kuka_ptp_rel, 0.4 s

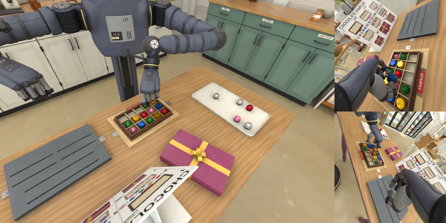R joints 80 70 -60 101 108 -78 -28, 501 -300 179, 0 0 -100, 50 87 0, 0, tips 17 35 107, 18 58 108, 7 43 74, -10 40 66, -21 39 60. L joints 82 34 -86 122 50 -78 68, 478 31 59, 0 0 -100, -93 38 0, 13, tips 17 -26 107, 17 -65 108, 6 -44 67, -10 -41 60, -22 -41 54. Torso joints 642. Base. Camera 966 -67 515, -64 26 -72, 33 94 4

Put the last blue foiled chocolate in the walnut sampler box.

R: GRIP(1.0)
L: PTP_REL {A1 -2.47, A2 -5.60, A3 -1.83, A4 -1.13, A5 -4.41, A6 -1.89, A7 3.90}
L: GRIP(9.0)
